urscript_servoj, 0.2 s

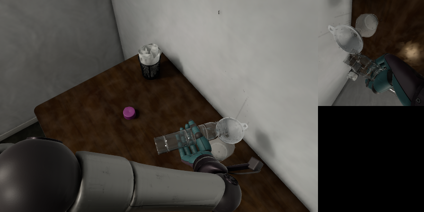R joints 40 75 11 57 42 72 49, 638 -156 224, 32 95 0, 4 -2 -100, 9, tips 15 30 122, 22 59 124, 4 51 124, -13 57 121, -28 88 110. Torso joints 763. Camera 408 -361 851, 26 43 -86, 83 -56 -3
servoj([0.7024, 1.3081, 0.1891, 0.9903, 0.7377, 1.2557, 0.8585])
rq_move(231)
set_thumb([0.015, 0.030, 0.122])
set_index([0.022, 0.059, 0.124])
set_middle([0.004, 0.051, 0.124])
set_ring([-0.013, 0.057, 0.121])
set_little([-0.028, 0.088, 0.110])
set_torso([0.763])

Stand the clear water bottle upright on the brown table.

servoj([0.7148, 1.3002, 0.2020, 1.0210, 0.7471, 1.2187, 0.8040])
rq_move(255)
set_thumb([0.018, 0.053, 0.115])
set_index([0.021, 0.045, 0.120])
set_middle([0.005, 0.047, 0.122])
set_ring([-0.013, 0.056, 0.120])
set_little([-0.027, 0.088, 0.110])
